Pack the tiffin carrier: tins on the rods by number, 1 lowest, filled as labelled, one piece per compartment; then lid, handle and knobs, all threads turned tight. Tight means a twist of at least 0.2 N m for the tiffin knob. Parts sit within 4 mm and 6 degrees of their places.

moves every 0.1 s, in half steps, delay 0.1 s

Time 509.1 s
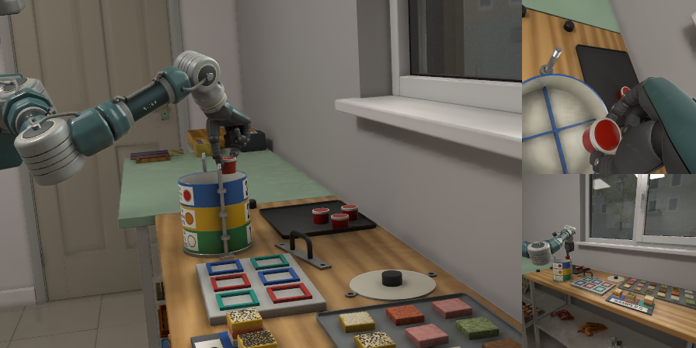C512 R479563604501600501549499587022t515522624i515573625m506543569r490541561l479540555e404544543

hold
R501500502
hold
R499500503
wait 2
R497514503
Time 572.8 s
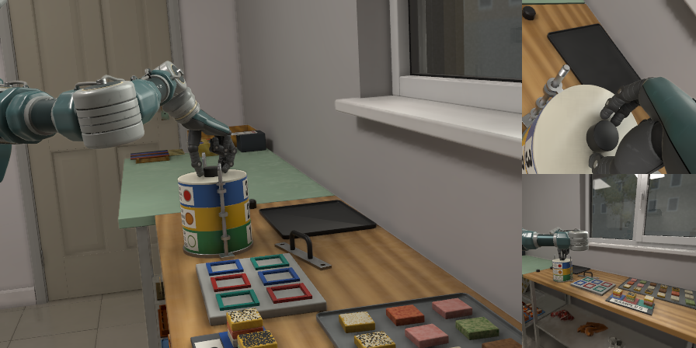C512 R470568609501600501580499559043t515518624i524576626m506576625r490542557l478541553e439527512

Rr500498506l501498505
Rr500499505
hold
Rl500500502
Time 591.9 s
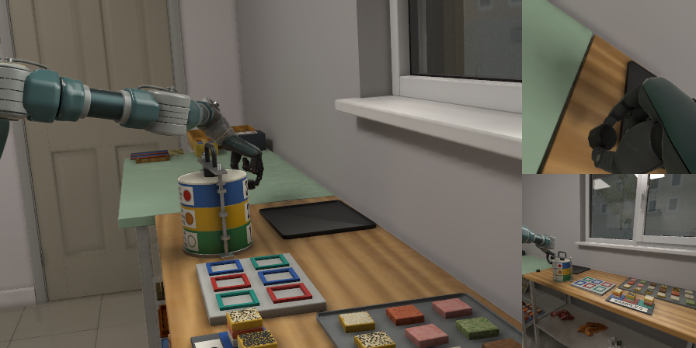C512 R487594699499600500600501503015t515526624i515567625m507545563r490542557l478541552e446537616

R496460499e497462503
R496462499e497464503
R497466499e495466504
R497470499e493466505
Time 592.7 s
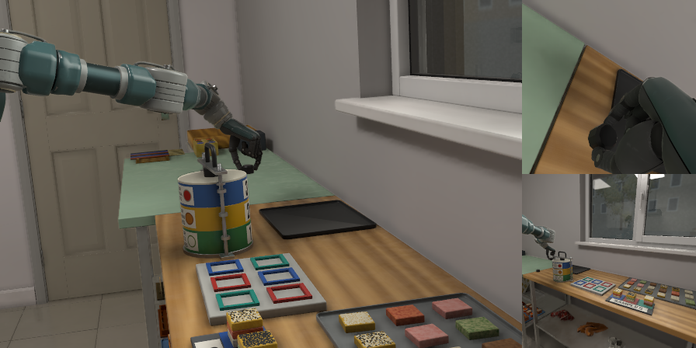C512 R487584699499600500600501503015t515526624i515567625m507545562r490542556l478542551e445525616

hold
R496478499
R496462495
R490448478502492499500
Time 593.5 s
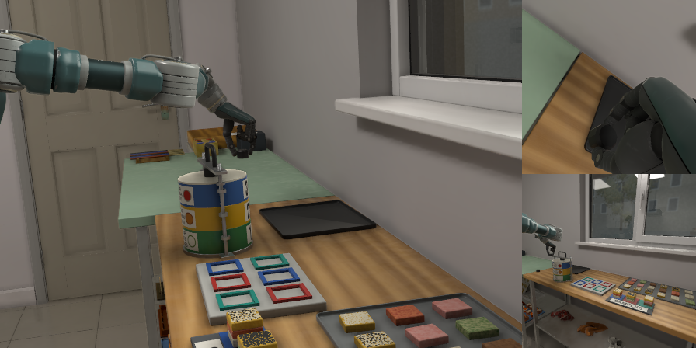C512 R484571689500600501598500518015t515526624i515567625m507545562r490542556l478542551e454521603

R466468417498464501500
R466470417498464501500
R466470417498464501500
R468470416501462502500
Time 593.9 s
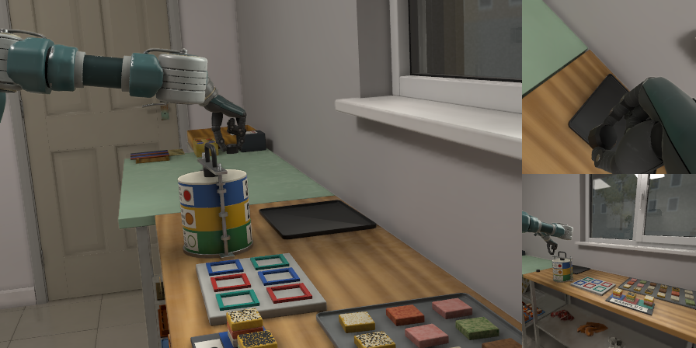C512 R477564669501600501589499545015t515526624i515567625m507545562r490542556l478542551e461517574

R468470416501462502500e499476390
R468470416498464501500e493472390
R468468416498464501500
R469470418498464501500
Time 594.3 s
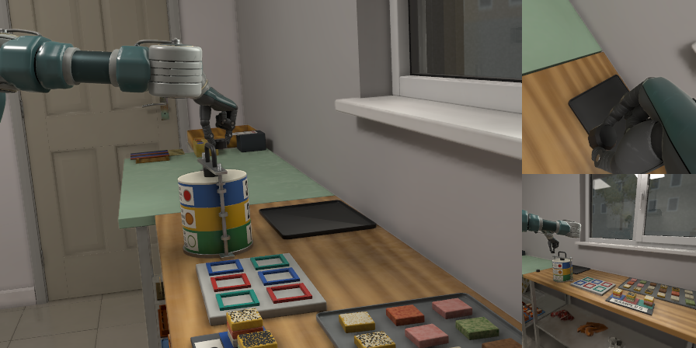C512 R471557652501600501574499567015t515526624i515567625m507545562r490542556l478542551e460512551

R469470418500464500500
R470470422501466502500
R473474429501470502500
R479480448500476500500
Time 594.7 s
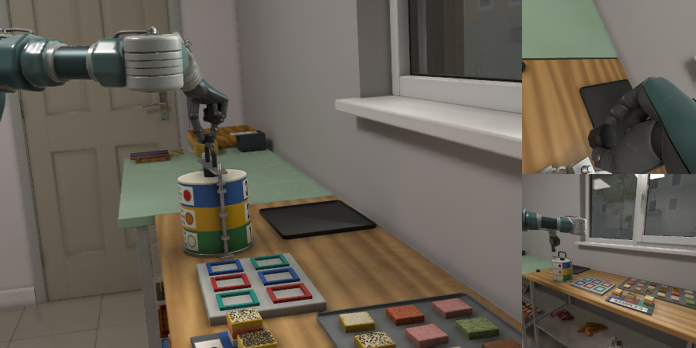C512 R466552637501600501558499582015t515526624i515567625m507545562r490542556l478542551e455509535

R484488467498484501500
R490494484
R496496495
R497498499500500500500
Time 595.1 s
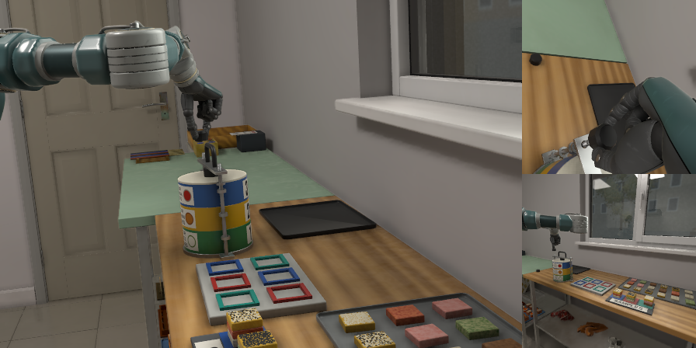C512 R464550631500600501549499587015t515526624i515567625m507545562r490542556l478542551e450506526

hold
hold
R498504501
R498508501
R498510501
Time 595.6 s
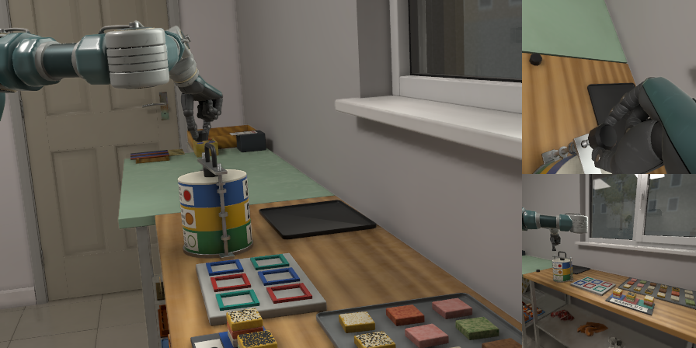C512 R464550631500600501549499587015t515526624i515567625m507545562r490542556l478542551e450506526

R498510501
R498510501
R496510499
R496512499
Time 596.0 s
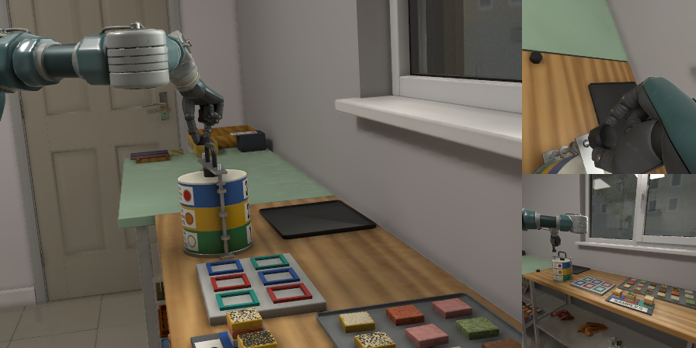C512 R464553631500600501549499587015t515526624i515567625m507545562r490542556l478542551e450507526

R498512501
R498510501
R498510501
R496510499
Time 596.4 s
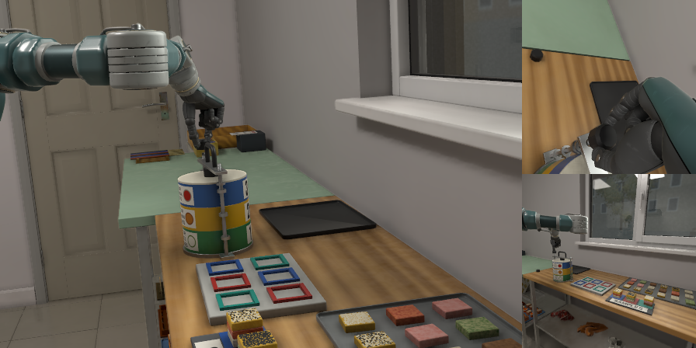C512 R464555631500600501549499587015t515526624i515567625m507545562r490542556l478542551e450507526

R498510501
R498510501500498500500
R498510501
R496510499
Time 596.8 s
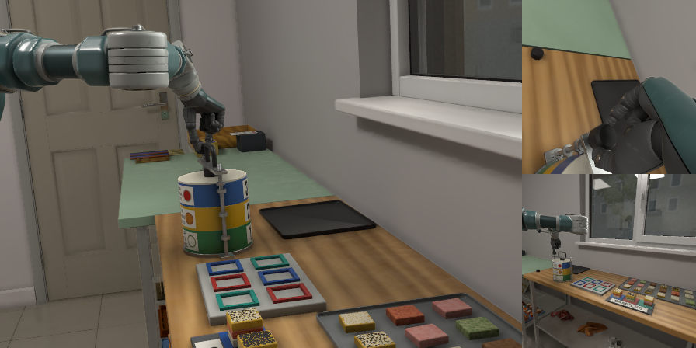C512 R465558631500600501549499587015t515526624i515567625m507545562r490542556l478542551e450507526

R496510499
R496510499
R498508501
R497504499
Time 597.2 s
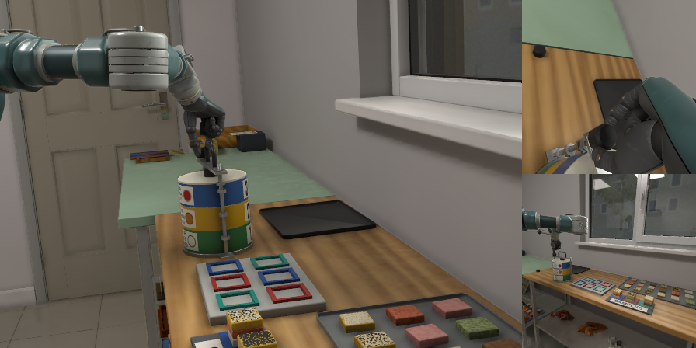C512 R464560631500600501549499587015t515526624i515567625m507545562r490542556l478542551e450508526

R497498499
hold
hold
hold
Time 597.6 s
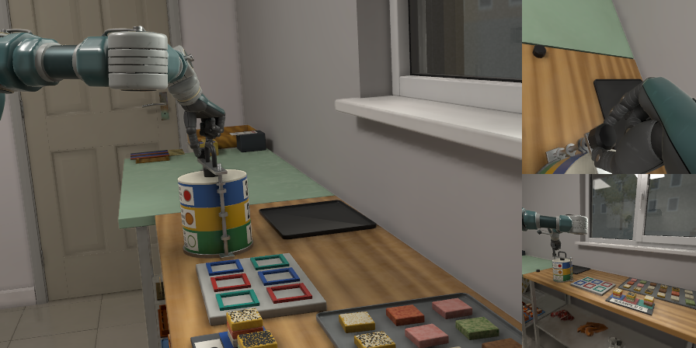C512 R465560631500600501549499587015t515526624i515567625m507545563r490542556l478542551e450508526

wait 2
Rt501508498i501492498m500500501r500500501l500500501
Rt500497500i500503500m500500502r500499502
Rt499495500i501505500m500500503l500499502
Rt493497500i506503500r500499502
R496500501t487501500i513498500m500500502r500500502l501499502
Rt483507500i516493500m500499502r500500502
R496498501t487509500i512491500r500500502
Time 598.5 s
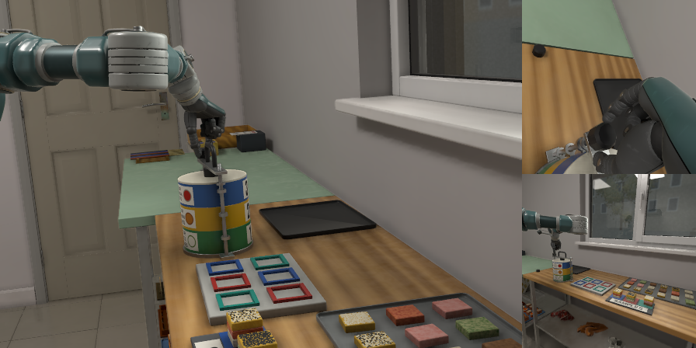C512 R465560631500600501549499587021t509523624i521571625m507545566r490541559l478541553e450508526

Rt496510500i504491499m500500502l500500501
Rt505512500i496489498
Rt510513499i493488497r500500501l500500501
Rt511508500i494491498
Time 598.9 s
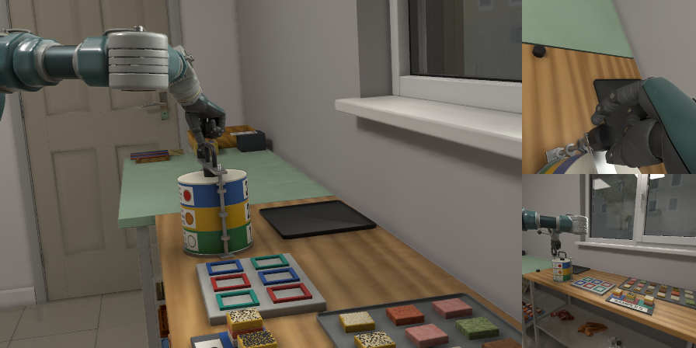C512 R465560631500600501549499587005t498533625i531560625m507545568r490541561l478541555e450508526

Rt511507499i494492497m500500501r500500501
Rt512506499
Rt511507498i493493496
Rt512508498i493492497
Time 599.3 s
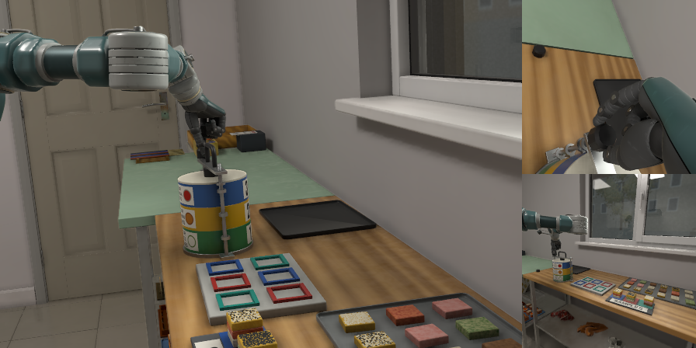C512 R465560631500600501549499587007t502531625i529561625m507545569r490541561l478541555e450508526

Rt512509497i492492496l501500501
Rt512510497i493491497
Rt511512497i494490497
Rt509513497i496490497
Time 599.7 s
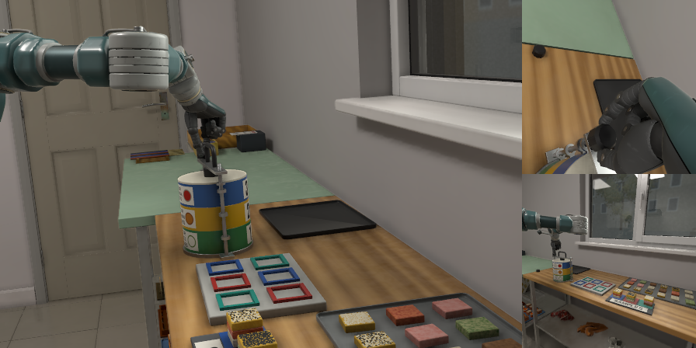C512 R465560631500600501549499587013t510527625i519565625m507545569r490541562l478541556e450508526

Rt503499500i497502500
Rt502496499i499505500
Rt501495499i500506500
Rt497496500i504504500
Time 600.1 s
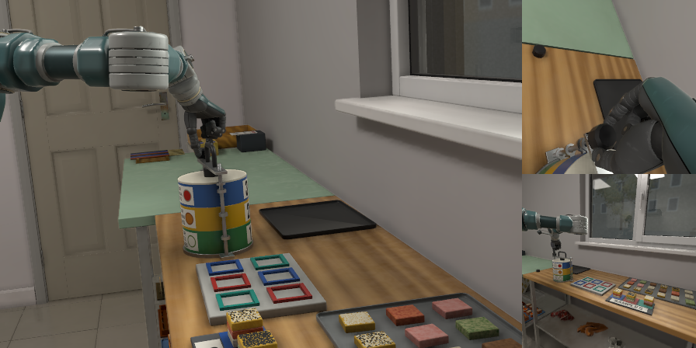C512 R465560631500600501549499587016t514525625i515568625m507545569r490541562l478541556e450508526

Rt489500500i510500500
Rt484505500i515494500
Rt484509500i514491500r500500501
Rt492510500i508491500
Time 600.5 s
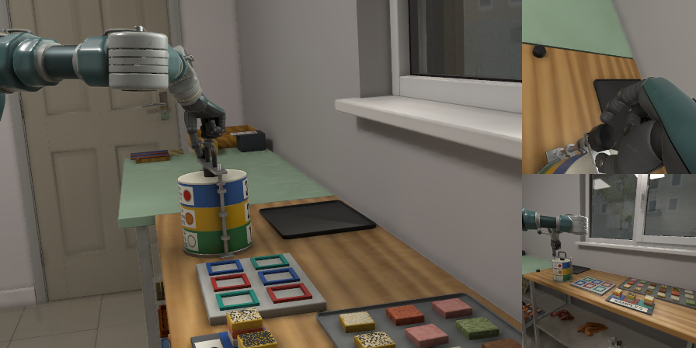C512 R465560631500600501549499587017t502524624i528568626m507545569r490541562l478541556e450508526

Rt502511500i499490499
Rt509513499i493488497
Rt510512499i492488496
Rt511507500i495492497
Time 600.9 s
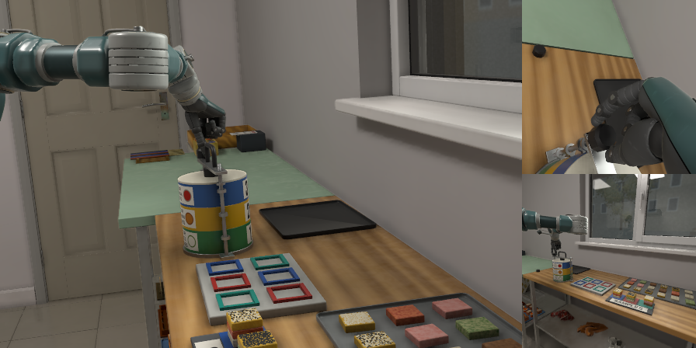C512 R465560631500600501549499587004t499534624i530559625m507545569r490541563l478541556e450508526

Rt511506499i494493497
Rt512507499i494493497
Rt512508498i493493497
Rt512509497i493492496
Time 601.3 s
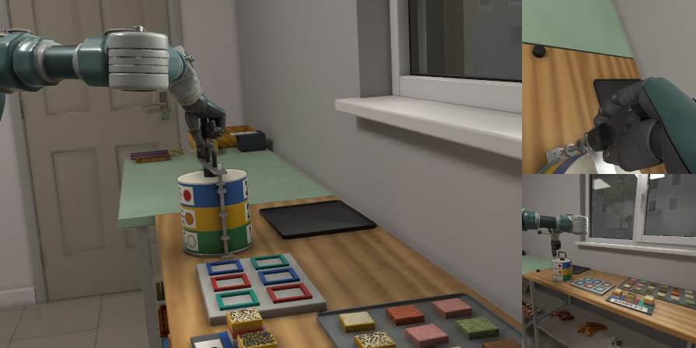C512 R465560631500600501549499587007t502531625i527561625m507545569r490541563l478541556e450508526

Rt513510497i493492496
Rt512511496i494491496
Rt511512497i495490497
hold
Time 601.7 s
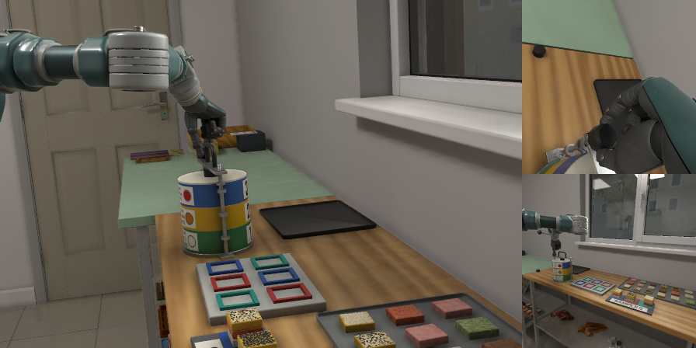C512 R465561631500600501549499587013t510527625i520565625m507545569r490541563l478541556e450508526

Rt502497500i497503500
Rt500495499i499506500
Rt498495499i501505500
Rt493498500i508502500
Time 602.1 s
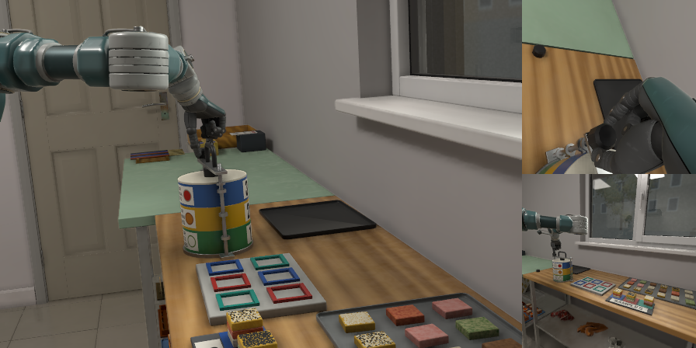C512 R465560631500600501549499587017t514525625i515569625m507545569r490541563l478541556e450508526

Rt486503500i514497500
Rt484508500i516493500
Rt489509500i511491500
Rt498510500i503490499
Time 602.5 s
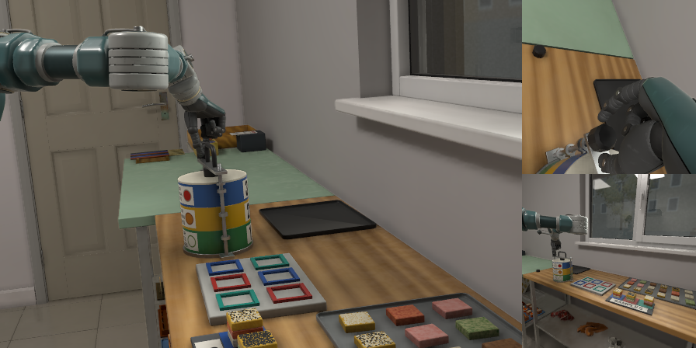C512 R465560631500600501549499587017t501525624i528568625m507545569r490541563l478541556e450508526

Rt506512500i495488498
Rt510513499i492487497
Rt511508500i494492498
Ri494492497
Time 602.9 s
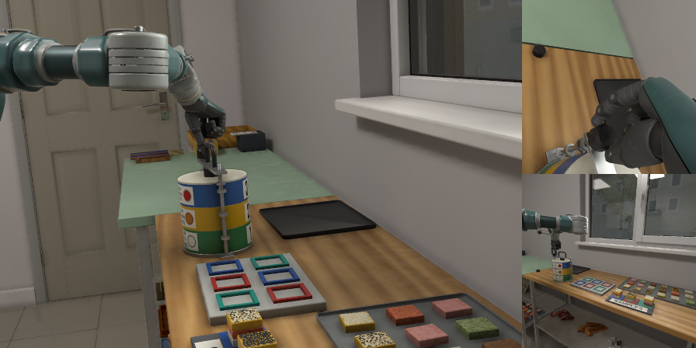C512 R465560631500600501549499587004t499533625i531559625m507545569r490541563l478541556e450508526

Rt512507499i494493497
Rt512508498i493493496
Rt513508497i493492496
Rt513509497i493492496
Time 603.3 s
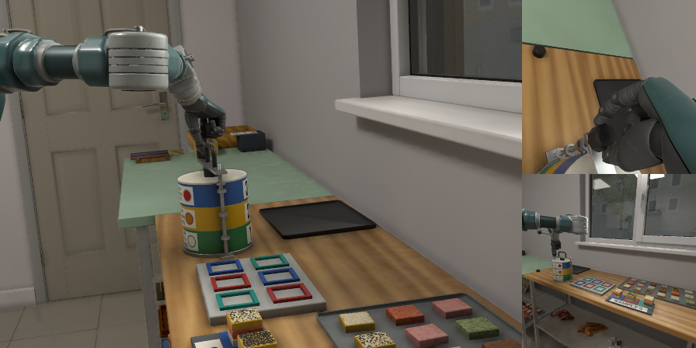C512 R465560631500600501549499587008t503530625i527562625m507545569r490541563l478541556e450508526

Rt512511497i493491497
Rt511512497i493490497
Rt510513497
Rt504499500i497502500
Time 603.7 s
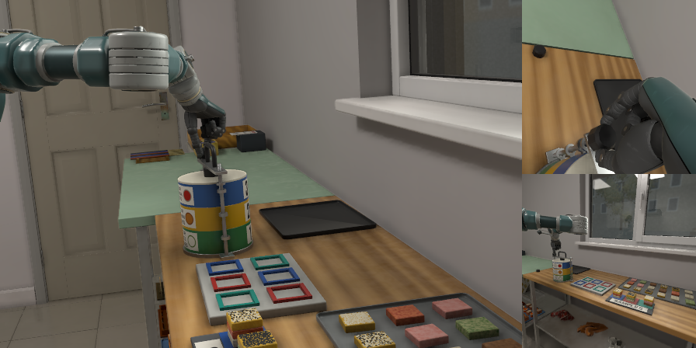C512 R465560631500600501549499587014t511526625i518566625m507545569r490541563l478541556e450508526

Rt502496499i499504500
Rt500496499i500505500
Rt495498500i505503500
Rt488501500i511499500
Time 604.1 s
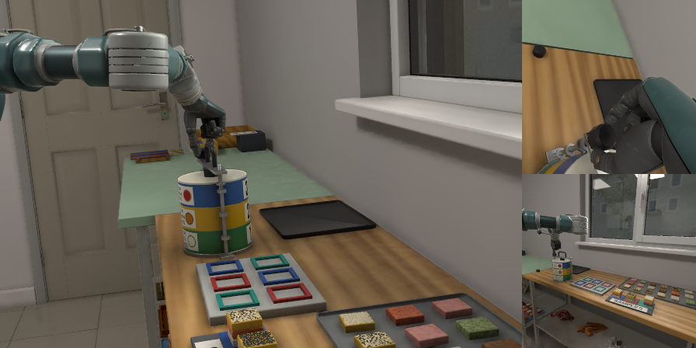C512 R465560631500600501549499587020t515523624i515570625m507545569r490541563l478541556e450508526

Rt484506500i516494500
Rt485509500i514492500
Rt494510500i506491499
Rt503512500i497489498
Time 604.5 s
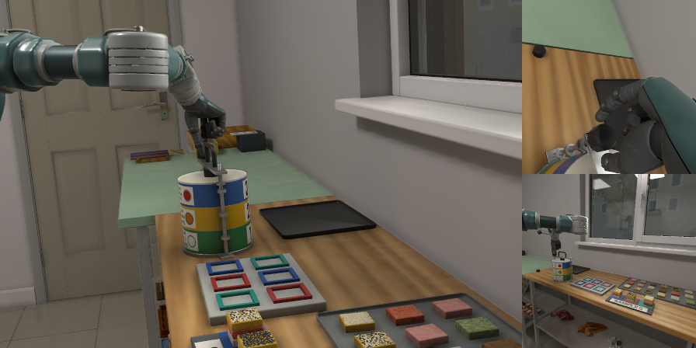C512 R465560631500600501549499587014t499527625i531567626m507545569r490541563l478541556e450508526

Rt510513499i493487497
Rt512508500i494490498
Ri494491498
R496500501t511507499i493492497
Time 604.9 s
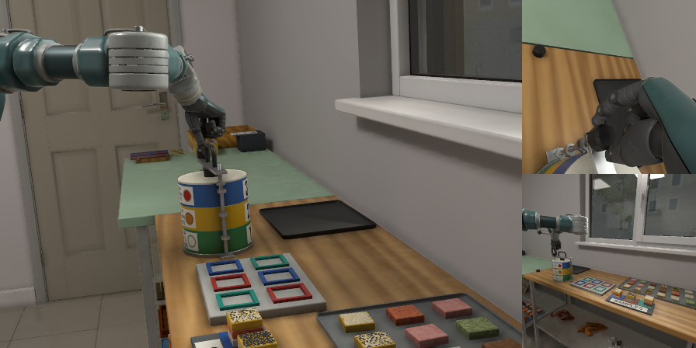C512 R465560631500600501549499587005t499533625i530560625m507545569r490541563l478541556e450508526

Rt512508498i493492496
Rt513508498i493492496
Rt514510497i493492496
Rt514511497i493491497
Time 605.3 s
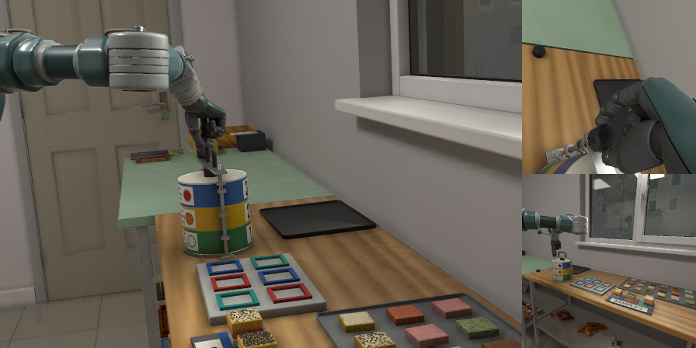C512 R465560631500600501549499587010t503529625i526563625m507545569r490541563l478541556e450508526

Rt512512497i494490497
Rt510513497i495489497
Rt504500500i496501500
Rt502497499i498504500
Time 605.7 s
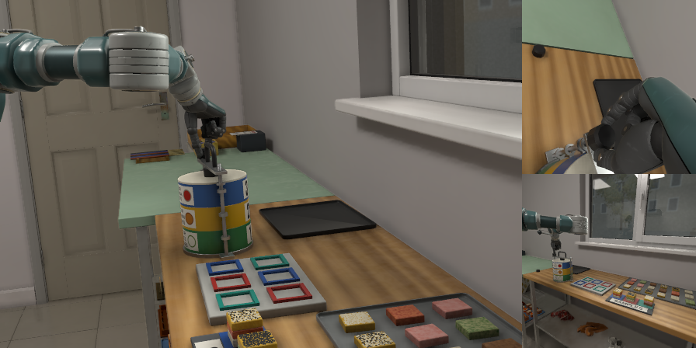C512 R465560631500600501549499587014t513526625i517566625m507545569r490541563l478541556e450508526

Rt501495499i500505500
Rt498497499i503504499
Rt491499500i509501500
Rt485504500i514496500
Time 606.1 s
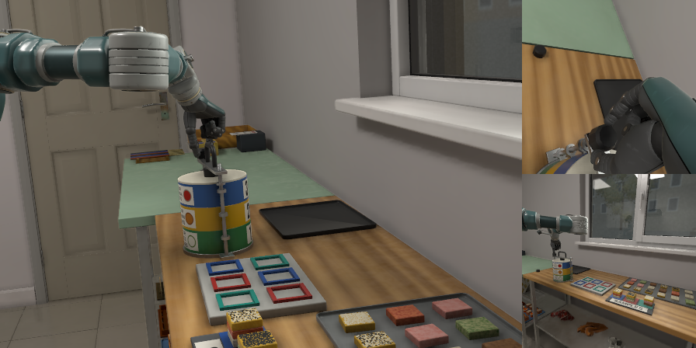C512 R464560631500600501549499587021t514522624i516571625m507545569r490541563l478541556e450508526

Rt484508500i515492500
Rt490510500i509491500
Rt500511500i501490499
Rt508513499i494488497
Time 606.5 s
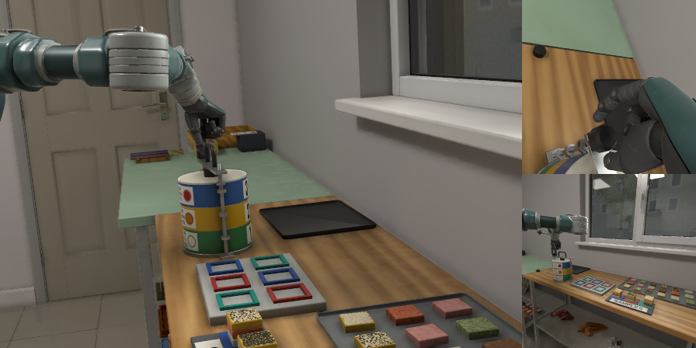C512 R465560631500600501549499587012t497528624i533564625m507545569r490541563l478541556e450508526

Rt510513499i492488497
Rt511508500i494492498
Rt511507500
Rt512507499i494493497
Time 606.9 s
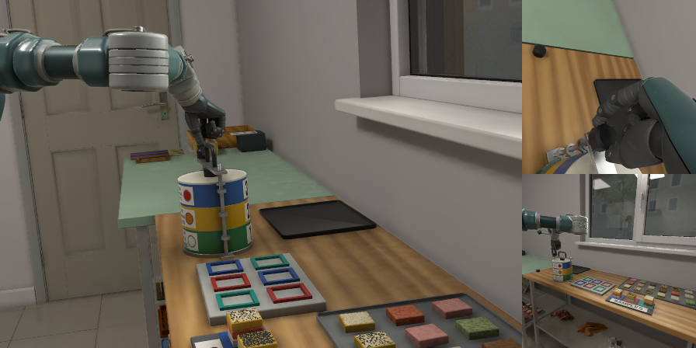C512 R464560631500600501549499587005t499533625i529559625m507545569r490541563l478541556e450508526

Rt512508498i493493496
Rt513509497i493493496
Rt512510496i493492496
Rt512511497i494491497
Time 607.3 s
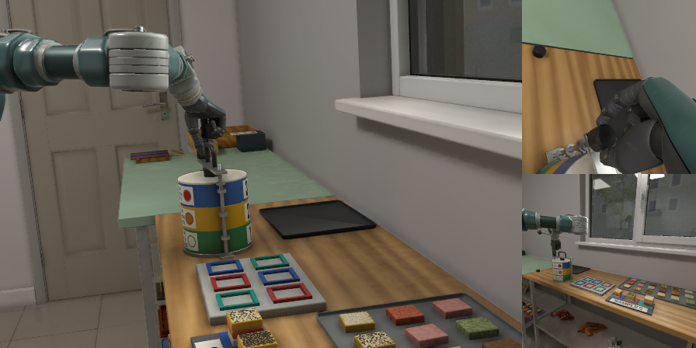C512 R465561631500600501549499587011t505528625i524563625m507545569r490541563l478541556e450508526

R496498499t511512497i495490497
Ri497490497
Rt502498499i497503500
Rt501495499i499506500
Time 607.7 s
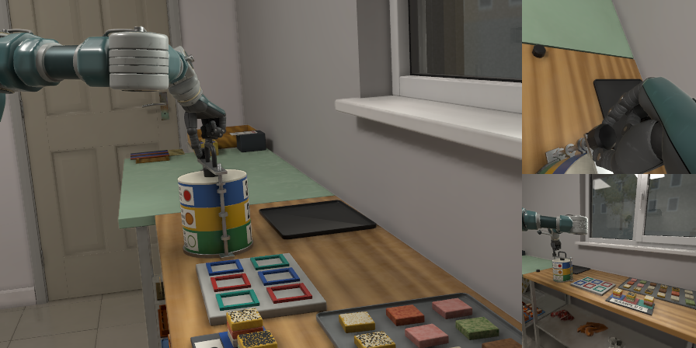C512 R465561631500600501549499587014t514526625i516566625m507545569r490541563l478541556e450508526

Rt499495499i501506500
Rt494498500i506503500
Rt487502500i513498500
Rt484507500i516493500
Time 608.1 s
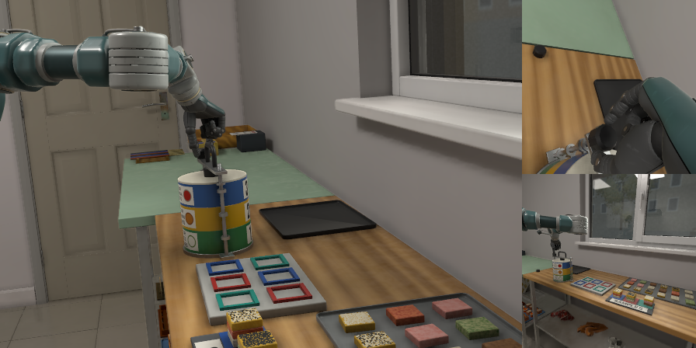C512 R464560631500600501549499587021t511522624i519571625m507545569r490541563l478541556e450508526

Rt487509500i512491500
Rt496510500i504491499
Rt505512500i496489498
Rt510513499i493487497
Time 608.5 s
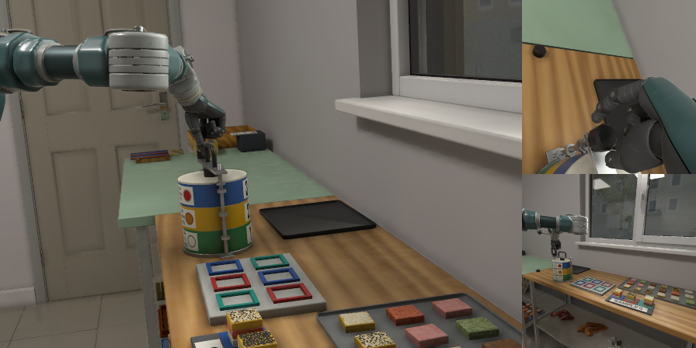C512 R465561631500600501549499587009t497530624i533563625m507545569r490541563l478541556e450508526

Rt511508500i494491498
Rt511507500
Rt511507499i494493497
Rt512508498i493493496
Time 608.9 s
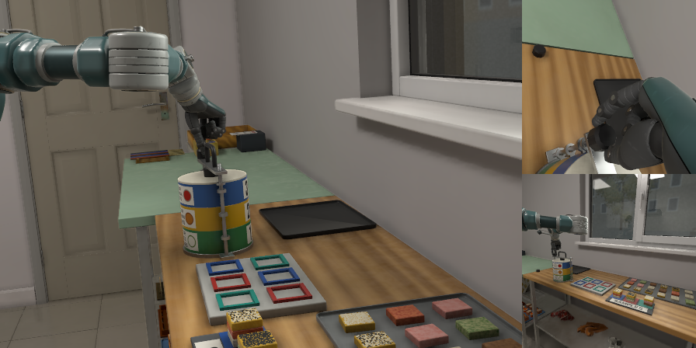C512 R465560631500600501549499587005t500532625i530559625m507545569r490541563l478541556e450508526

Rt512508497i492493496
Rt513509497i493492496
Rt512510497i493491497
Rt511512497i494491497
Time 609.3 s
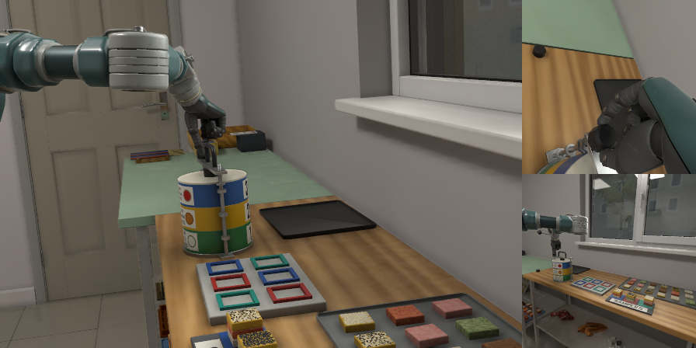C512 R465561631500600501549499587011t506528624i523564625m507545569r490541563l478541556e450508526

Rt510513497
Rt504499500i496502500
Rt502496499i498505500
Rt501495499i499506500
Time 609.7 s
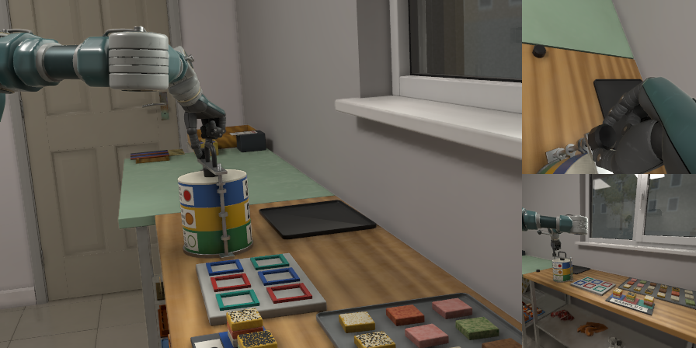C512 R465561631500600501549499587015t513526625i516566625m507545569r490541563l478541556e450508526

Rt497497500i504504500
Rt490500500i511500500
Rt484506500i515494500
Rt485509500i515491500
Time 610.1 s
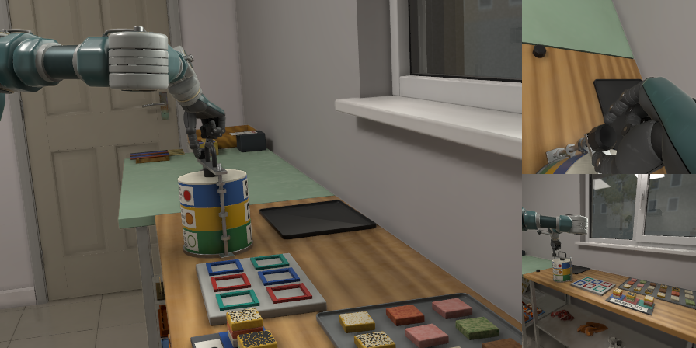C512 R465560631500600501549499587022t511522624i519572625m507545569r490541563l478541556e450508526

Rt492510500i508491500
Rt502511500i499490499
Rt509513499i493488497
Rt510512499i492488497
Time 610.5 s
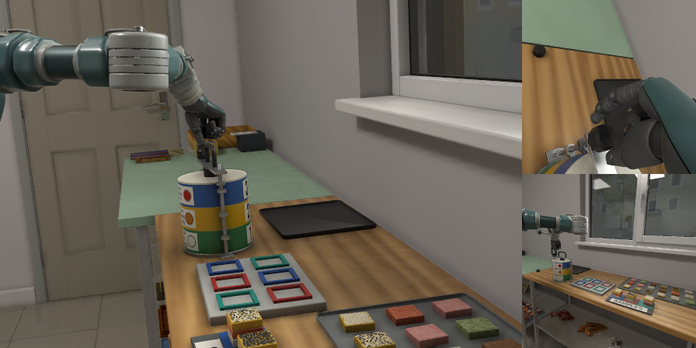C512 R465561631500600501549499587006t497532624i533561625m507545569r490541563l478541556e450508526

Rt511507500i494492497
Rt511507500i494492497
Rt513507499i494493497
Rt513508498i493492496
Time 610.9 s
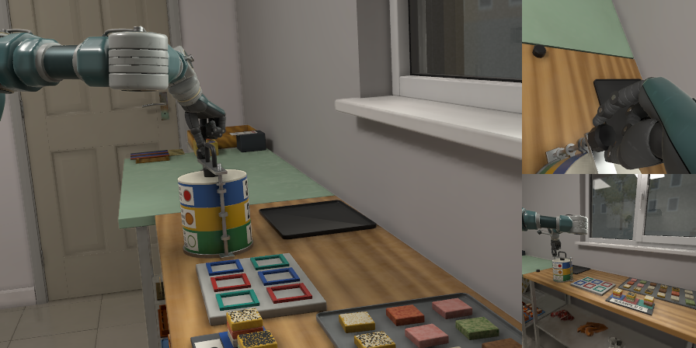C512 R465560631500600501549499587007t501532625i528561625m507545569r490541563l478541556e450508526

Rt514509497i493492496
Rt513510497i493491496
Rt512511497i493490497
Rt511513497
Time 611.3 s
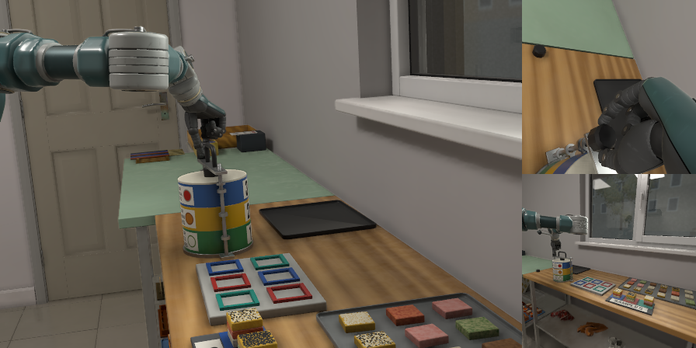C512 R465561631500600501549499587013t507527625i522565625m507545569r490541563l478541556e450508526

Ri497489497
Rt503498499i498503499
Rt502496499i499505500
Rt499496499i501505500
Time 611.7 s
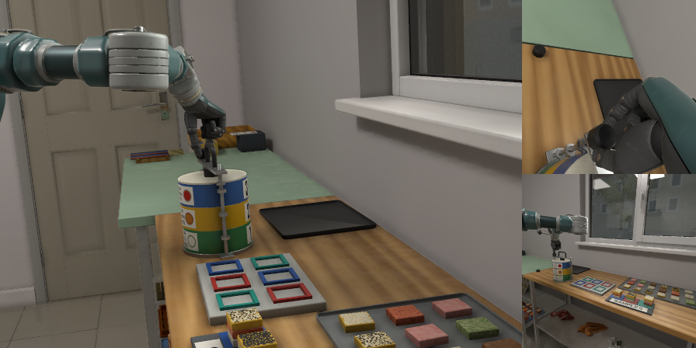C512 R465561631500600501549499587016t513525625i515567625m507545569r490541563l478541556e450508526

Rt493499500i508502500
Rt486503500i514497500
Rt484508500i516492500
Rt489509500i511491500
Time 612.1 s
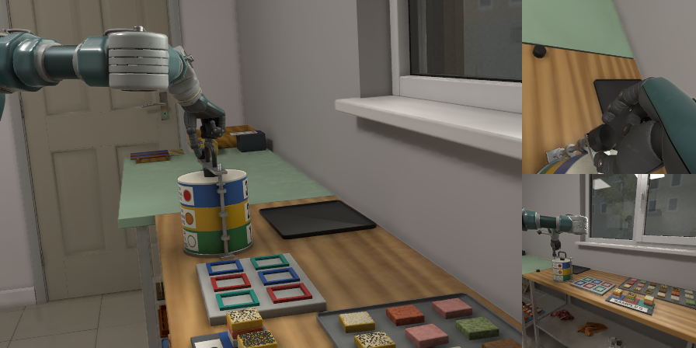C512 R464560631500600501549499587020t507523624i523571625m507545569r490541563l478541556e450508526

Rt498510500i503490499
Rt506512500i495488498
Rt510513499i492487497
Rt511508500i493492498
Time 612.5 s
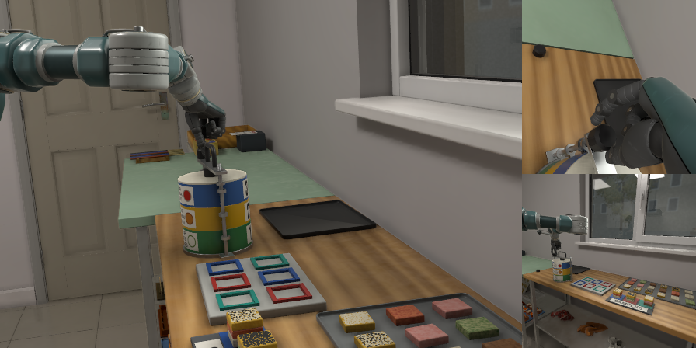C512 R465561631500600501549499587005t498533625i531559625m507545569r490541563l478541556e450508526

Rt512507499i494492497
Ri494493497
Rt512509498i493492496
Rt512510497i492492496
